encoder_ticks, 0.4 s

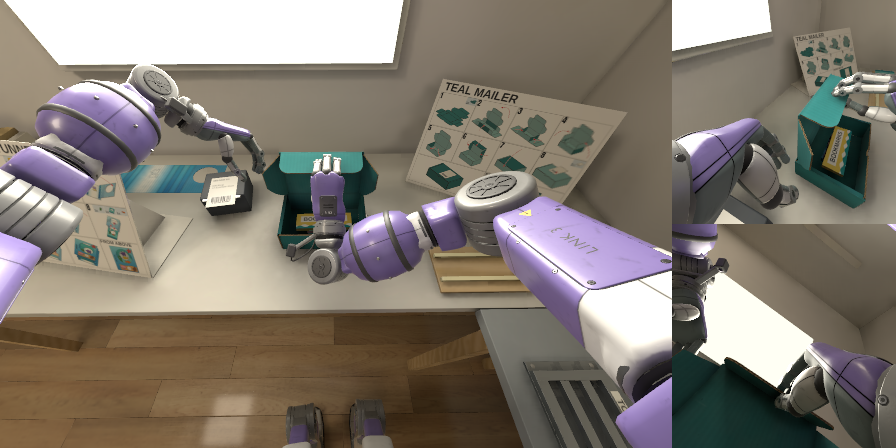R joints 90 15 -119 94 -51 -109 115, 555 -3 997, 99 -6 -16, 15 -1 99, 0, tips 15 42 124, 22 56 126, 4 57 126, -13 56 123. L joints 93 34 -61 53 100 -78 -22, 593 174 962, -39 -23 -89, -71 69 14, 33, tips 15 -23 124, 21 -71 126, 4 -71 125, -12 -71 122. Torso joints 453. Base. Camera 149 -5 1330, 59 -4 -80, -7 -100 0
3072,2217,693,3115,1467,808,3361,0,15,42,124,22,56,126,4,57,126,-13,56,123,3109,2434,1356,2653,3189,1160,1798,33,15,-23,124,21,-71,126,4,-71,125,-12,-71,122,453,0,0,2048

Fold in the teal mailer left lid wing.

3061,2276,813,3239,1555,896,3255,1,15,41,124,21,57,126,4,58,126,-13,57,123,3110,2434,1356,2653,3189,1159,1798,33,15,-22,124,21,-70,126,4,-70,125,-12,-72,122,453,0,0,2048
